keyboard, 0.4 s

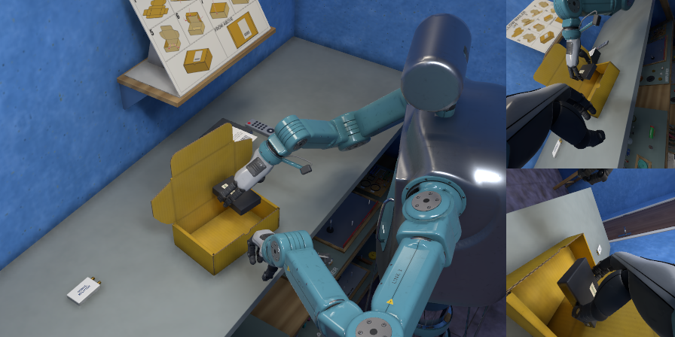R -44 1164 1252, -35 88 33, -71 -1 -71, 65, tips 15 9 124, 21 91 127, 4 89 126. L 13 1146 990, -17 98 5, 34 11 -93, 34, tips 15 -22 124, 21 -72 126, 4 -71 125. Base. Camera 2138, 0 65 76, 100 1 0

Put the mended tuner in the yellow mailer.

R> a3 s3 i1 x15
